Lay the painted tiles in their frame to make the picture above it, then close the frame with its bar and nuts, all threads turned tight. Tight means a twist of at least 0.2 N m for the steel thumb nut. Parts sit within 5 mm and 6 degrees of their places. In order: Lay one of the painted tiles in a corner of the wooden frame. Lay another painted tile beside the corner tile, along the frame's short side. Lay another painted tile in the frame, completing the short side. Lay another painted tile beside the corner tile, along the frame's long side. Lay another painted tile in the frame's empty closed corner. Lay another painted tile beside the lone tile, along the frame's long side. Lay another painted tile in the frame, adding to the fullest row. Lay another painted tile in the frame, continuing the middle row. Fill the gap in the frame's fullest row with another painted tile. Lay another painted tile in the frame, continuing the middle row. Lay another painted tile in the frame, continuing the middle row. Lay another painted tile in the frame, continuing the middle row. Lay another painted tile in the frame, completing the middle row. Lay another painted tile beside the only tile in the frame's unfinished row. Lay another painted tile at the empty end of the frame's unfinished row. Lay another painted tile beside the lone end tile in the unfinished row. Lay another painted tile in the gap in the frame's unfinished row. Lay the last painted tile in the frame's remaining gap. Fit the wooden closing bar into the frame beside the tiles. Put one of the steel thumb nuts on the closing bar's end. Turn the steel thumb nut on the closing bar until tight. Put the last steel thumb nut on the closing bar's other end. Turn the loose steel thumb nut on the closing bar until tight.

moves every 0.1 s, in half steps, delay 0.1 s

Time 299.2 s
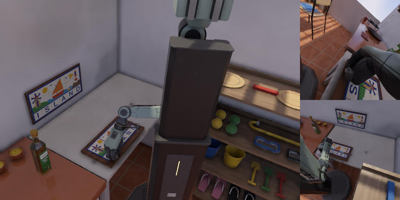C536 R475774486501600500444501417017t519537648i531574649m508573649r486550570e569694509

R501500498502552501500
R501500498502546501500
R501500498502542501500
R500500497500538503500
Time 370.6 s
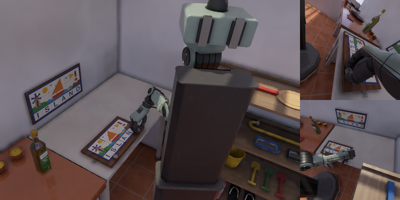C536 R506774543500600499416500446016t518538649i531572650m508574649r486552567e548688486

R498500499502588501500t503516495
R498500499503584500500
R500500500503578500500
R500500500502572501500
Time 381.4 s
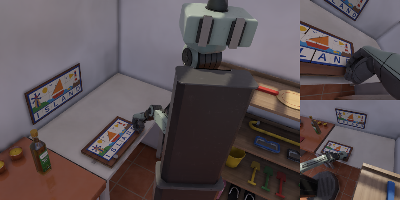C536 R505774543500600499444500583017t519537649i531573650m508574650r486551568e560695445

R499500502500536500500
R499500502500536500500
R499500502501538498500
R499500502501540498500
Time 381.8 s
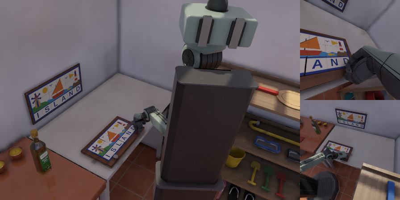C536 R505774543499600499468500595017t519537649i531573650m508574650r486551568e561695444

R499500502500542500500
R499500502500546500500
R499502502498550499500
R499500502498554499500
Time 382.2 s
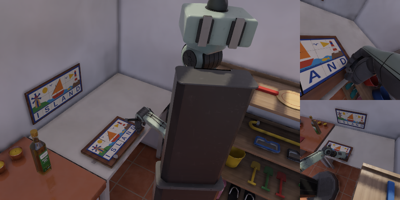C536 R505774543499600500501500600017t519537649i531573650m508574650r486551568e561695447

R500500503498560499500
R500500503498566499500
R499500502498574499500
R499502502498580499500t504519494i498492497r500501499
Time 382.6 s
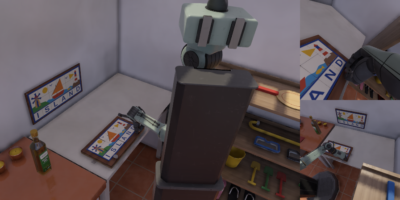C536 R505774543499600500544500590017t519537649i531573650m508574650r486551568e554695454

R500500503498582499500
R500500503497584497500
R500500503497586497500
R500500503496588499500
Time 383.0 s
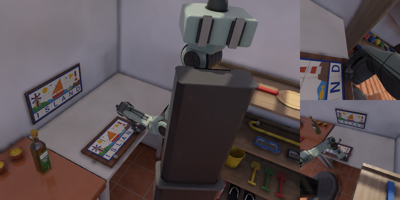C536 R505774543499600501588500547017t519537649i531573650m508574650r486552567e540692467

R500500503497588500500
R502500501497588500500
R502500501497588500500
R502500501496582499500t502512497i499495498m500495498
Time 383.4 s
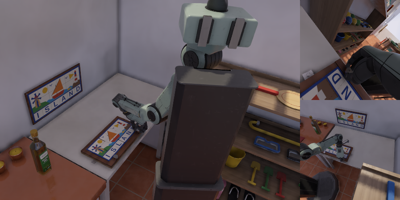C536 R505774543499600501598501482017t519537649i531573650m508574650r486552567e527685484

R502498501497564500500t500502500i500499500m500499500
R502498501497544500500t500499500i500501500m500501500
R502500501496522502500
R500500500t501500500i500501500
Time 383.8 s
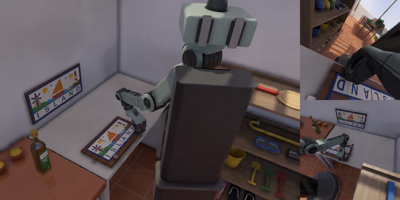C536 R505774543501600501578500438020t519536649i531574650m508575650r486552567e523678497

Rt500499500i500501500m500501500
R498500499500500500500t500496500i500504500m500504500
hold
Rr500499501
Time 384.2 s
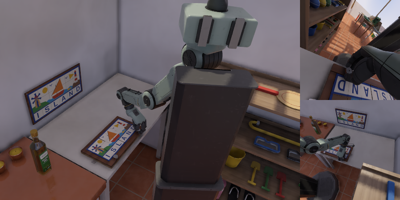C536 R505774543500600500577500436023t519534649i531576650m508577650r486552567e523677498

R501500498500492500500t501500500i500502500r500498506
R500500500500476500500t500501500
R500500500500454500500r500499506
R501500498500432500500r500499506
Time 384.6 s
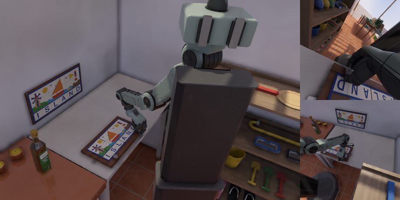C536 R505774544500600500582500442028t519532649i531579650m508580650r486550572e523678496

R501500498500418500500r500499506
R500500497502414501500
R500500497502414501500
R501500498502412501500r500500501
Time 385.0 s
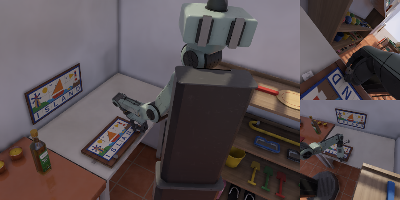C536 R505774543499600499600500497028t519532649i531580650m508580650r486549579e529686481

R500500500503412500500
R500502500503414500500
R500502500502416501500
R501500498502418501500
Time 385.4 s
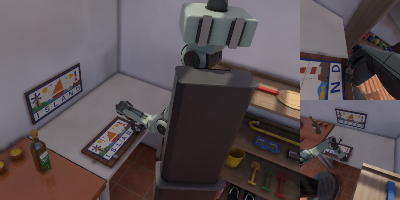C536 R505774543500600499581500559028t519532649i531580650m508580650r486549580e542693465

R503500500502422501500
R502500501502428501500
R500500500503434503500
R500500500503440503500
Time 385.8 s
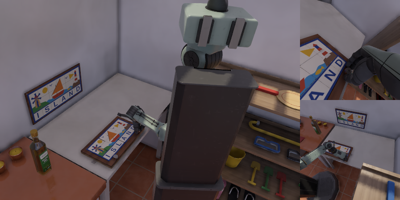C536 R505774543501600499534501594028t519532649i531580650m508580650r486549580e555695453

R500500500502446501500
R500500500500452503500
R500500500500456503500
R502500501502460501500
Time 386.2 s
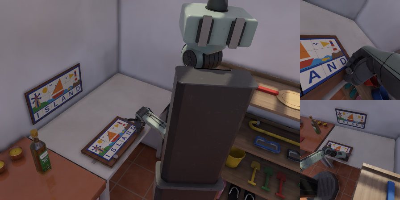C536 R505774543500600499492501600028t519532649i531580650m508580650r486549580e561695446

R503500500500462500500
R500500500500462500500
R500500500500462500500
R500500500500464500500
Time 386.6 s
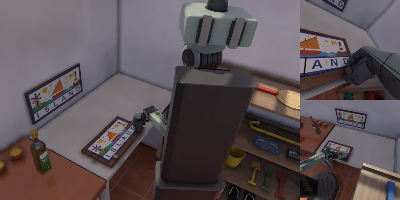C536 R505774543500600500462500593028t519532649i531580650m508580650r486549580e561695444

R500500500500464503500
R500500500499462502500
R502500501500458500500
R500500500500456500500
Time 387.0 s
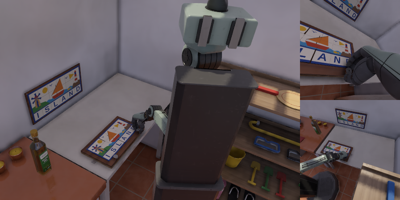C536 R505774543500600500438500578028t519532649i531580650m508580650r486549580e559695446

R500500500500452500500
R500500500500448500500
R502500501500442500500
R502500501500436500500
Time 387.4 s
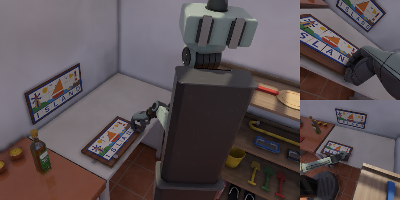C536 R505774543500600500414500551028t519532649i531580650m508580650r486549580e557695452

R502500501500430500500
R502500501498422499500
R502500501498416499500
R500500500498414499500
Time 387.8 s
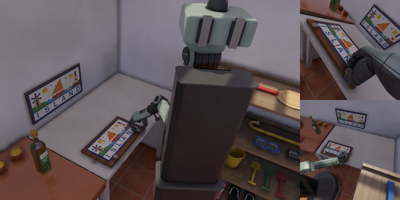C536 R505774543499600501400499499028t519532649i531580650m508580650r486549580e553694468

R500500500498412499500
R500500500498410499500
R500500500500408497500
R500500500500408497500
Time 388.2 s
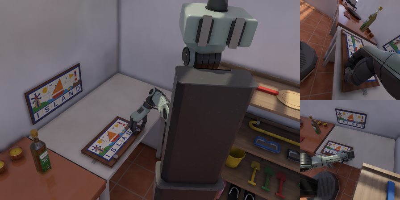C536 R505774543499600500422499437028t519532649i531580650m508580650r486549580e547687488

R500498500500414497500t500504500i500498500m500497500
R500498500500432497500t500506500i500496500m500495500
R500500500500456497500t500506500i500496500m500495500
R500500500500480497500t500505500i500496500m500494500
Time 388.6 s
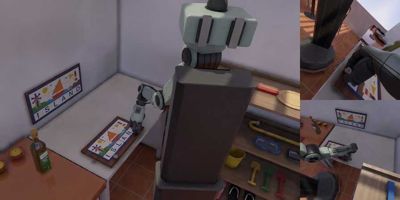C536 R505774543499600500474500404023t519535649i531578650m508577650r486549580e537679502

R500498500498494499500t500500499i500495500m500494500
R501500498t500506498i499498499m500497498
Rt501513496i499496498m500496497r500500497
R502500501501508498500t501516496m500496497r500500496
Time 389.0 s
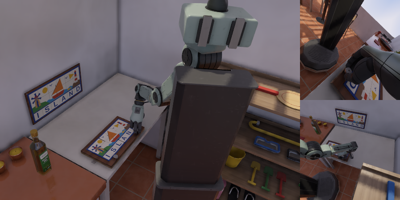C536 R505774543499600499483499401019t519536649i531574650m508573651r486549580e535677505

R500500500501526498500t501514496
R501500498500548500500i499495499m500494498r500500497
R501498498500570500500t502513496r500500497
R501500498500586500500t502515496i499493498m500493497r500500497
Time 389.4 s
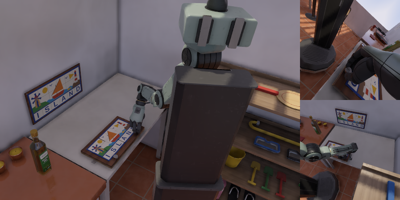C536 R505774544500600500464500407017t519539648i531575649m508574650r486549575e538680502

R501500498500592500500t502517495m499492497r500501497
R500500497502592501500i499492498r500501497
R500500497502590501500r500501497
R498500499502590501500r500501497
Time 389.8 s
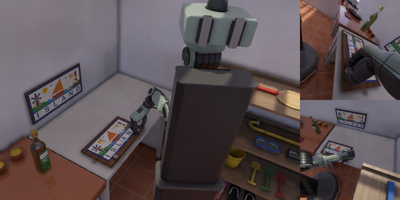C536 R506774543500600499413500450016t519539648i531574649m508573650r486550571e549689485

R498500499502588501500
R498500499502582501500
R498500499500576500500m500493497r500501498
R497500500501570498500
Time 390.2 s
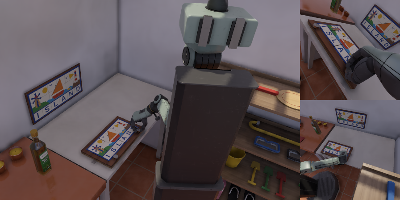C536 R506774543500600499401500513016t519538648i531574650m507573650r486550569e554694464

R497500500503564500500
R498500499503558500500
R497500500503552500500
R499500502503546500500
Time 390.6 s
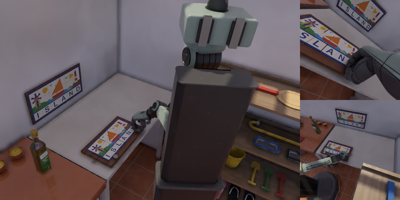C536 R506774543500600499419500559016t519538648i531574650m507573649r486551567e557695450

R499500502500542500500
R499500502500540500500
R499500502501538498500
R499500502501538498500t504518495
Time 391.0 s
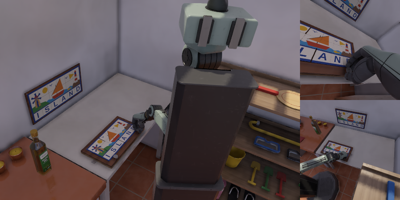C536 R506774543499600499443501582016t519538649i531574650m507573649r486551567e560695445

R499500502501538498500
R499500502501536498500
R497500503501536498500
R497500503500540500500
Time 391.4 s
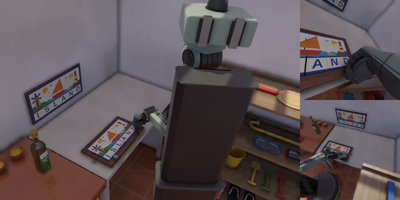C536 R506774543500600499469500595016t520538649i531574650m507573649r486551567e561695444

R499500502500542500500
R499500502500546500500
R497500503501550498500
R497500503500554497500
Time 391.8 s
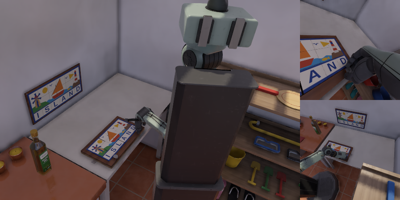C536 R505774543499600500501500600016t520538649i531574650m507573649r486551567e560695447

R497500503498560499500
R499500504498566499500
R500500503498572499500
R499500502498578499500
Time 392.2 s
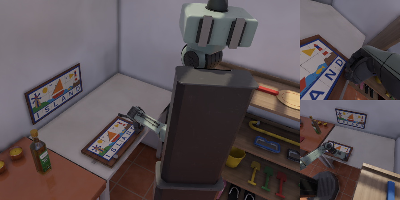C536 R505774543499600500545500589016t520538649i531574650m507573649r486551567e554695454

R499500504498582499500
R500500503497586497500
R500500503497588497500
R500500503497588497500
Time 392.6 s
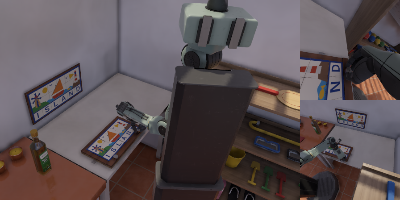C536 R505774543499600501588501547016t519538649i531574650m507573649r486551567e540692467

R500500503497586497500
R502500504497586500500
R502500501497588500500
R502498501497582500500t502511497i499496499m500496499
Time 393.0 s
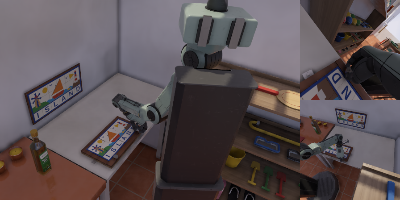C536 R505774543499600501598501482016t519538649i531574650m507573649r486551567e527685484

R503498503497566500500t500502500i500499500m500499500
R504498501497544500500t500499500i500501500m500501500
R503500500497520500500
R500500500497506500500t501500500i500501500
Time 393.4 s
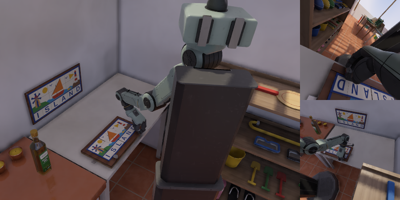C536 R505774543500600501578500438018t518537649i531574650m507574650r486551567e523678497

Rt501500500i500501500m500501500
Rt501497500i500505500m500504500
Rt501495500i500506500m500506500r500498505
Rt501496499i499504500m501504500r500497507
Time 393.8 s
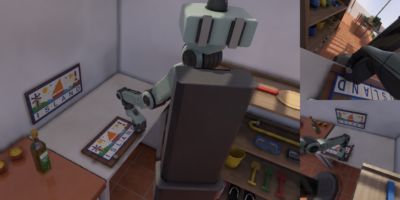C536 R505774543500600500577500436022t519535649i531577650m507576650r486551567e523677499

R500500500500486500500t500499499i499500500r500498509
R500500500500466500500r500499507
R501500498500444500500t500501500i500499500r500500505
R500500497502424501500r500500503
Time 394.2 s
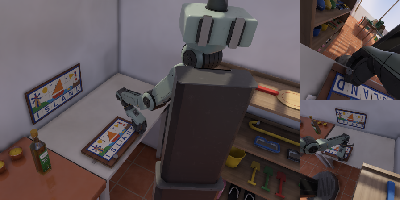C536 R505774544500600499584500446029t519532648i531580650m508580650r486548576e523678496

R500500497502414501500
R501500498500414500500r500500501
R501500498501414498500
R500502500503412500500
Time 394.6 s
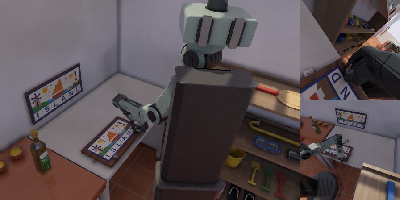C536 R505774543500600499600500504028t519533648i531579650m508580650r486548579e530687480

R500502500502414501500
R501500498502414501500
R501500498502416501500
R501500498502420501500
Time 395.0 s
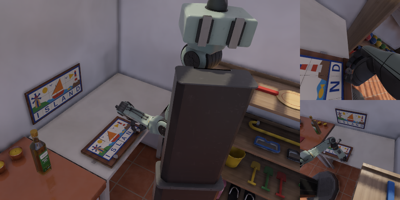C536 R505774543500600499576501565028t519533648i531579650m508580650r486548579e544693464

R500500500503426503500
R500500500503430503500
R500500500502436501500
R500500500500442503500
